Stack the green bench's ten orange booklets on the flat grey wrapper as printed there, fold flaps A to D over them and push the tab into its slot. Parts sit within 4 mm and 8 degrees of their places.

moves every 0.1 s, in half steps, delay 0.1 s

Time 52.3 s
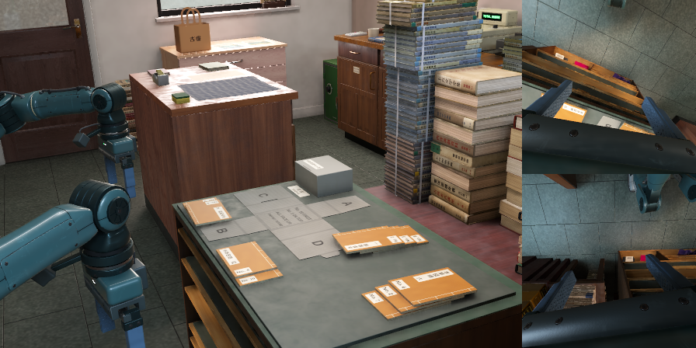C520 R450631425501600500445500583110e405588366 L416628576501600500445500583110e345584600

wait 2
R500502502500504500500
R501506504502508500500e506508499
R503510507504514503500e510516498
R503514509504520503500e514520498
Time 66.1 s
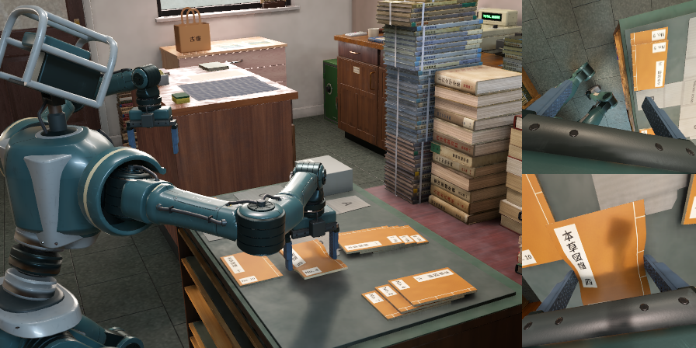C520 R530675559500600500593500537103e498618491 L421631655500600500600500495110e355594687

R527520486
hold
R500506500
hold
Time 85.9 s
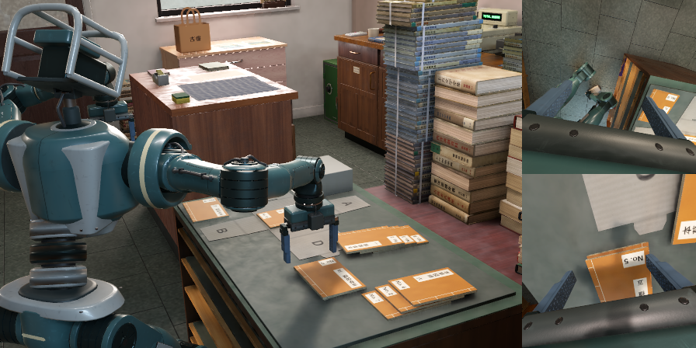C520 R522674574500600500593500536110e495603506 L386631675500600500593500536110e313594677

R439502590500502500500
R437502589
R437500589
R437500589502502500500
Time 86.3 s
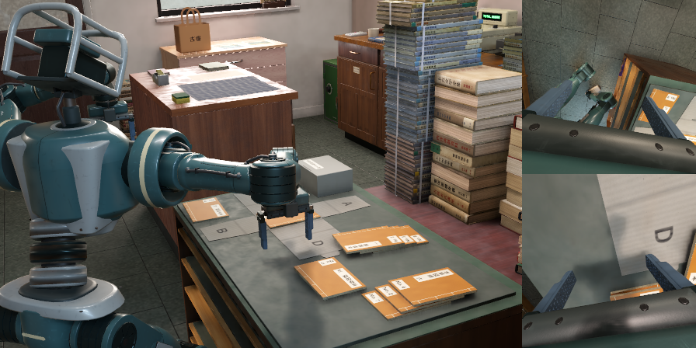C520 R509674594501600499594500535110e509606520 L386631675500600500593500536110e313594677

R438502587
R437502589500502500500
R438502587
R436502587500502502500
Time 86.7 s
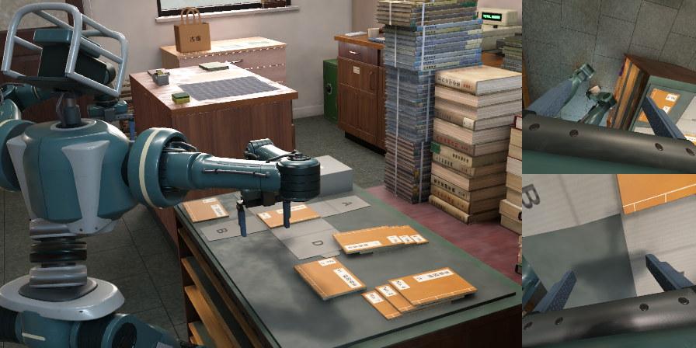C520 R495674613500600500594500534110e521614543 L386631675500600500593500536110e313594677

R434500587500504500500
R434500587e514524628
R434502587e503520624
R434502587502500500500
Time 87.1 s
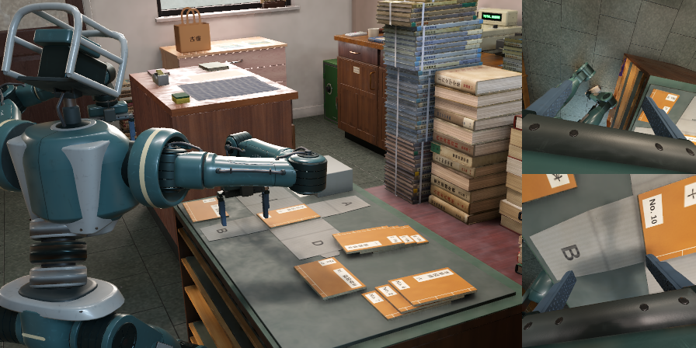C520 R481675632501600499595500532110e524620571 L386631675500600500593500536110e313594677

R432502586502502500500
R432500586
R432500586
R434502585500502500500
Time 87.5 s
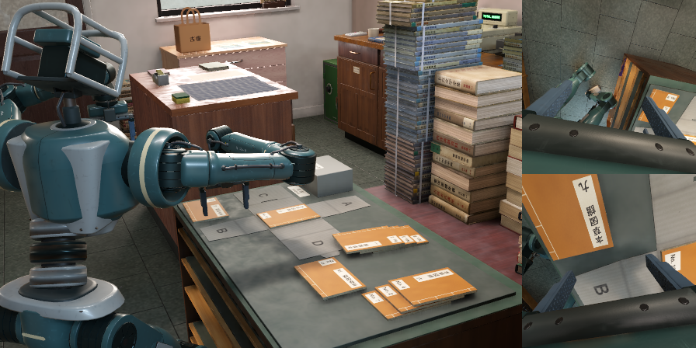C520 R466675650500600500595500531110e517624596 L386631675500600500593500536110e313594677

R437504579
R444506570
R462510549502500500500
R480512527
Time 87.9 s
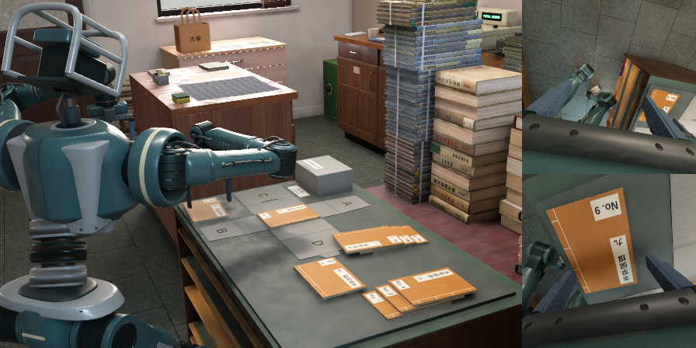C520 R454676665500600499595500530110e507626613 L386631675500600500593500536110e313594677

R493508509
R498504502
hold
R500500500
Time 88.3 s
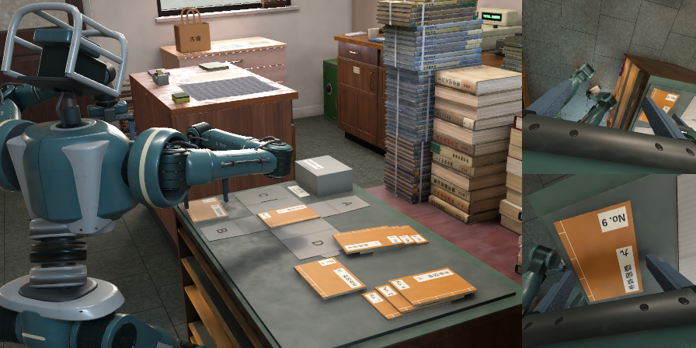C520 R453677666500600500595500530110e506627614 L386631675500600500593500536110e313594677

R500500500
R496506501500498500500
R492512501500496500500
R492516501
R496516499500498500500
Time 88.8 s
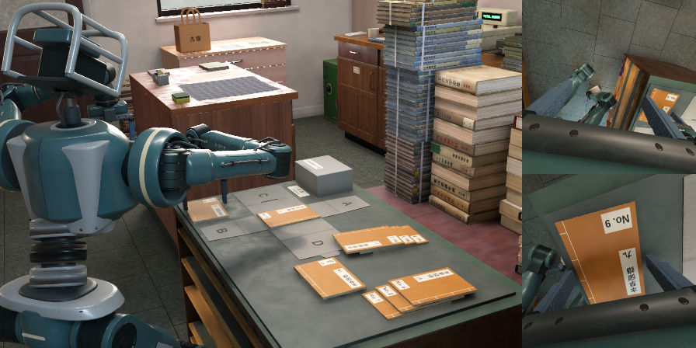C520 R452680666500600500595500532110e506628614 L386631675500600500593500536110e313594677

R500516500e500500500
R500512500
R500506500
hold
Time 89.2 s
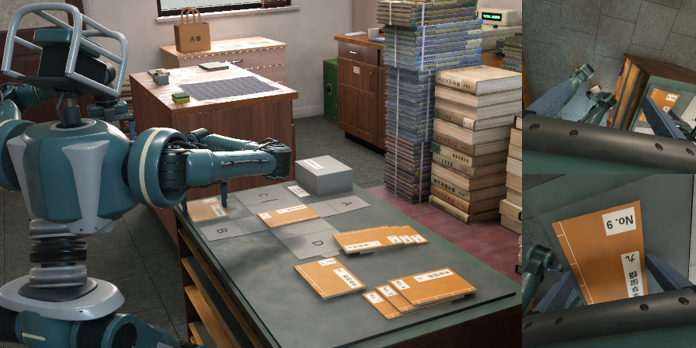C520 R452682666500600500595500532110e506628614 L386631675500600500593500536110e313594677

hold
R500500500500500500492
hold
hold
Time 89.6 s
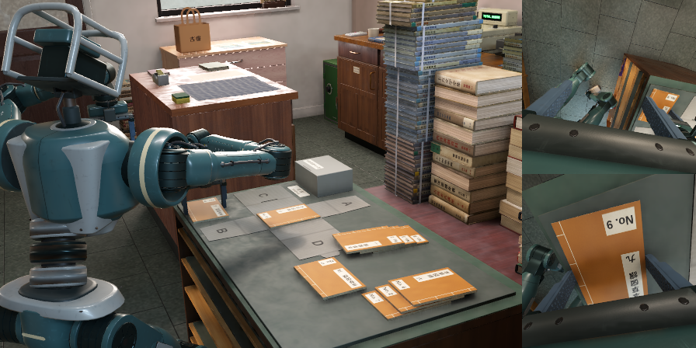C520 R452682666500600500595500532108e506628614 L386631675500600500593500536110e313594677

hold
hold
hold
R500488500
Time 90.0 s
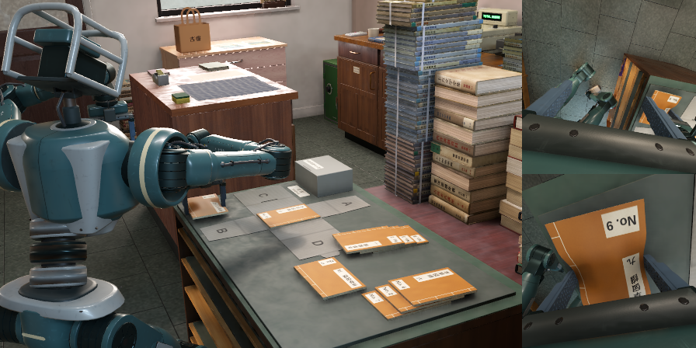C520 R452682666500600500595500532103e506628614 L386631675500600500593500536110e313594677

R504476499500498500500
R521466493500484500500
R543464486500468500500
R566476478500452500500
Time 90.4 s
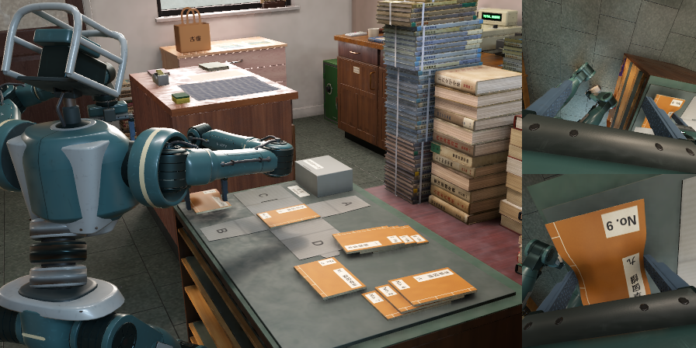C520 R456676665500600500590500543103e509625611 L386631675500600500593500536110e313594677

R581490472500440500500
R588496471500434502500
R589498472500432502500
R588498471500434500500
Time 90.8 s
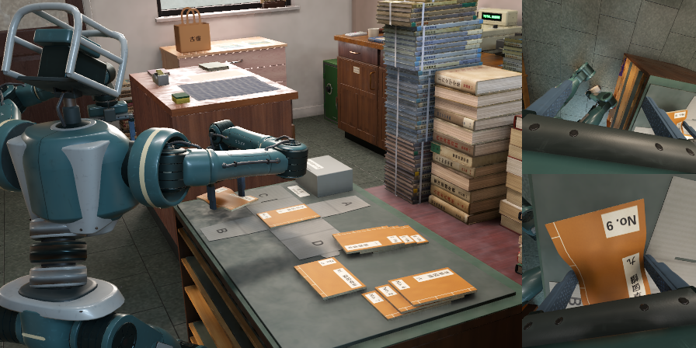C520 R475674659499600500561500579103e517622597 L386631675500600500593500536110e313594677

R588500469500434500500
R590500470498432500500
R589500472498432498500
R588500471500434500500
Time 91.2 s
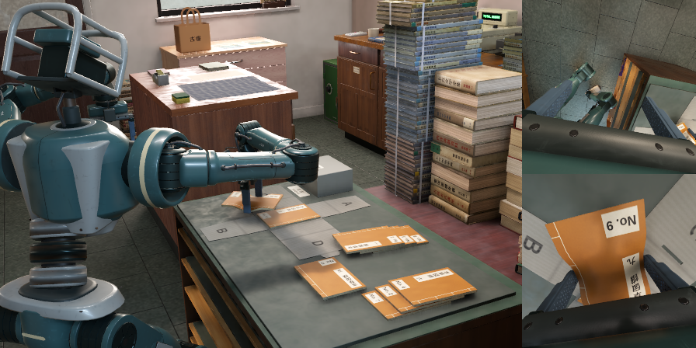C520 R494674652500600500516500599103e522620583 L386631675500600500593500536110e313594677

R588500471500434500500
R581502472500440500500
R568502478500448500500
R547506485500464500500
